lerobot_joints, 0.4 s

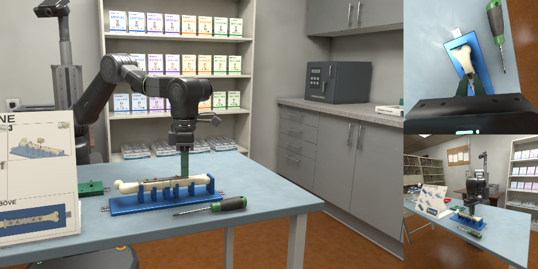R joints -31 62 29 0 89 138, 710 314 935, 0 0 -100, 96 -30 0, 13. Torso joints 392. Base. Camera 1522 51 1227, -91 35 -21, 36 93 1
{"j1.pos": -30.9, "j2.pos": 62.3, "j3.pos": 28.5, "j4.pos": 0.0, "j5.pos": 89.2, "j6.pos": 138.1, "grip.pos": 11, "t1.pos": 391.6, "forward.pos": 0.0, "left.pos": 0.0, "turn_left.pos": 0.0}

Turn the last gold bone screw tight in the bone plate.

{"j1.pos": -30.8, "j2.pos": 62.1, "j3.pos": 28.9, "j4.pos": 0.3, "j5.pos": 88.8, "j6.pos": 89.9, "grip.pos": 11, "t1.pos": 391.6, "forward.pos": 0.0, "left.pos": 0.1, "turn_left.pos": 0.0}
